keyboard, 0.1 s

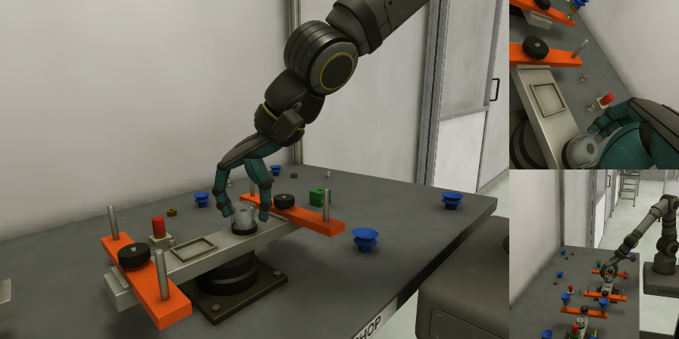R -22 150 381, 1 100 0, -88 1 48, 43, tips 13 11 105, 18 67 105, 3 67 105. Base. Camera 247, -1 23 97, 100 6 0

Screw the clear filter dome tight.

> w1 q5
